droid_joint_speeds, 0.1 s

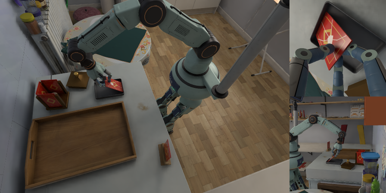R joints 3 47 72 0 76 -1, 527 -24 83, -35 2 -94, 94 -3 -35, 11, tips 0 -15 147, 10 7 146, -10 7 146. Torso joints 313. Base. Camera 509 526 775, -21 -49 -85, -96 28 7

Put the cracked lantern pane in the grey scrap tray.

[0.00, 0.30, -0.30, 0.00, 0.00, 0.00, 0.81, 0.000, 0.000, 0.000, 0.000, 0.000, 0.000, 0.000, 0.000, 0.000, 0.000, 0.000, 0.000, 0.00]
